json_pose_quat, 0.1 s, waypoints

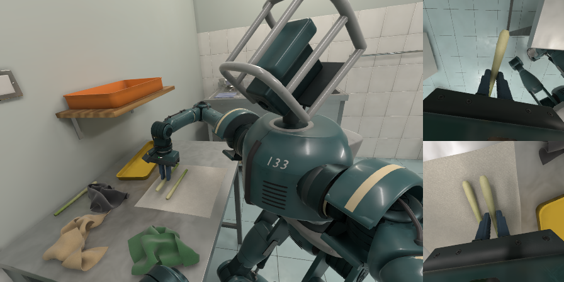R 311 -371 873, 11 -8 -99, 74 -65 13, 14. L 408 219 906, 0 0 -100, -76 -65 0, 15. Base. Camera 382 339 1330, -34 -84 -42, -90 42 -10
{"right": {"position": [0.311, -0.371, 0.873], "rotation": [0.059, 0.909, 0.411, 0.034], "gripper": 0.014}, "left": {"position": [0.408, 0.219, 0.906], "rotation": [0.000, -0.908, 0.420, -0.001], "gripper": 0.015}, "base": [0.000, 0.000, 0.000]}

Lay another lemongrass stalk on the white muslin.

{"right": {"position": [0.308, -0.367, 0.860], "rotation": [0.022, 0.911, 0.412, 0.018], "gripper": 0.009}, "left": {"rotation": [0.000, -0.908, 0.419, -0.001], "gripper": 0.010}}
